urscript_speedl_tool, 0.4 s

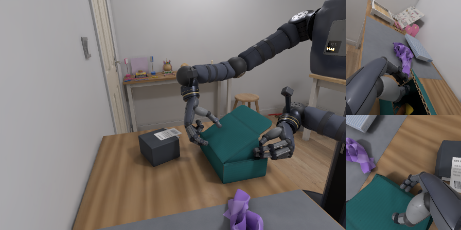R 106 310 597, 71 62 -32, -70 59 -42, 60, tips 15 9 124, 24 84 125, 7 84 125, -10 40 66, -21 39 60. L 222 324 501, -93 33 -12, -15 -6 99, 0, tips 16 -39 124, 24 -52 125, 7 -52 125, -10 -43 56, -22 -41 51. Base. Camera 413, -3 37 93, 100 7 0

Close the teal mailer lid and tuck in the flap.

speedl(in_tool([-0.014, 0.010, 0.039, 0.00, 0.00, 0.00]), a=5) # right
rq_move(97) # right
set_thumb([0.000, 0.000, 0.000]) # right
set_index([0.000, 0.000, 0.000]) # right
set_middle([0.000, 0.000, 0.000]) # right
set_ring([0.000, 0.000, 0.000]) # right
set_little([0.000, 0.000, 0.000]) # right
speedl(in_tool([-0.001, 0.000, -0.004, 0.00, 0.00, 0.00]), a=5) # left
rq_move(237) # left
set_thumb([0.003, 0.037, 0.010]) # left
set_index([0.002, -0.021, 0.004]) # left
set_middle([0.003, -0.030, 0.010]) # left
set_ring([0.000, 0.000, 0.000]) # left
set_little([0.000, 0.000, 0.000]) # left
set_base([0.000, 0.000, 0.000])
